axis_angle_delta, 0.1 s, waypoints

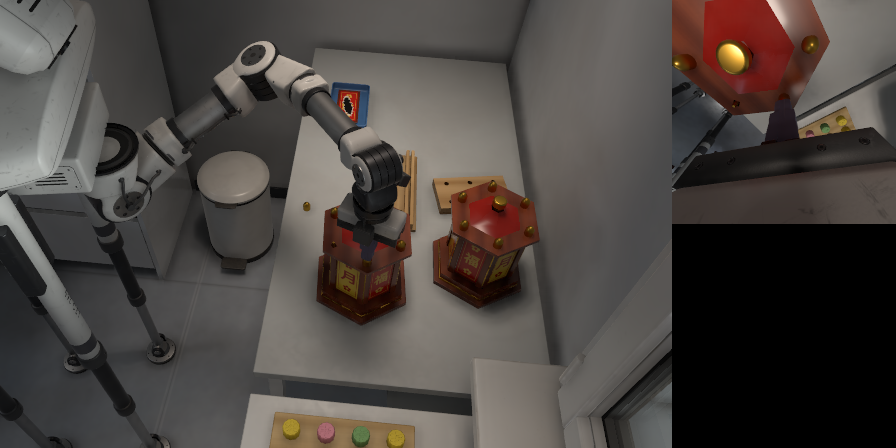R 709 -156 216, 1 -1 -100, 86 -51 1, 0. Base. Camera 564 -792 1102, 8 62 -78, 100 -9 3

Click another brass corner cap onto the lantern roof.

position: 0.0 0.4 2.0; rotation: 0.38 0.65 -0.66 0.8; gripper: 3.0
base: 0.0 0.0 0.0
